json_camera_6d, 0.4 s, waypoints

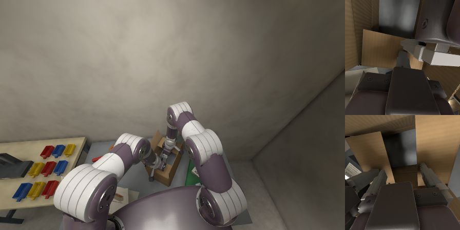R -34 281 907, -14 72 68, 41 -59 70, 94. L -75 352 860, 18 54 82, 91 23 -35, 0. Base. Camera 1068, 0 -68 -73
{"right": {"position": [-0.034, 0.281, 0.907], "rotation": [-0.902, -0.376, 0.214, 0.410, -0.589, 0.697], "gripper": 0.094}, "left": {"position": [-0.075, 0.352, 0.860], "rotation": [0.380, -0.808, 0.450, 0.907, 0.230, -0.353], "gripper": 0.000}, "base": [0.000, 0.000, 0.000]}

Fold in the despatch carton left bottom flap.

{"right": {"position": [-0.035, 0.300, 0.926], "rotation": [-0.901, -0.378, 0.211, 0.410, -0.588, 0.698], "gripper": 0.094}, "left": {"position": [-0.075, 0.355, 0.861], "rotation": [0.380, -0.808, 0.451, 0.907, 0.230, -0.353], "gripper": 0.000}, "base": [0.000, 0.000, 0.000]}
